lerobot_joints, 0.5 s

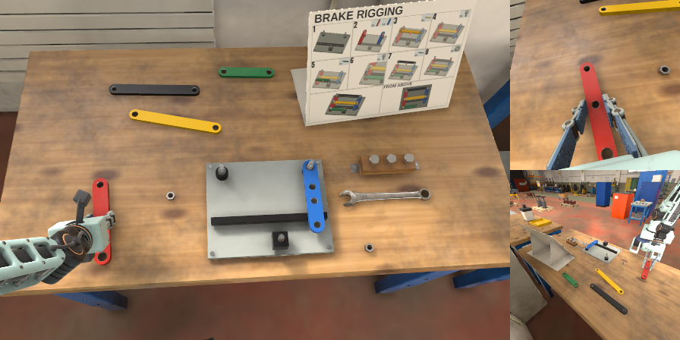R joints -27 27 -24 140 -20 -16 -148, 477 15 877, 50 -3 -87, -6 -100 0, 35. Torso joints 362. Base. Camera 132 -231 1812, 38 -14 -91, -23 -97 5
{"j1.pos": -26.9, "j2.pos": 27.3, "j3.pos": -24.4, "j4.pos": 139.9, "j5.pos": -19.7, "j6.pos": -15.8, "j7.pos": -148.3, "grip.pos": 26, "t1.pos": 362.1, "forward.pos": 0.0, "left.pos": 0.0, "turn_left.pos": 0.0}

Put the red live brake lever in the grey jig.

{"j1.pos": -29.6, "j2.pos": 19.8, "j3.pos": -26.6, "j4.pos": 137.8, "j5.pos": -17.6, "j6.pos": -2.4, "j7.pos": -145.2, "grip.pos": 19, "t1.pos": 362.2, "forward.pos": 0.0, "left.pos": 0.0, "turn_left.pos": 0.0}
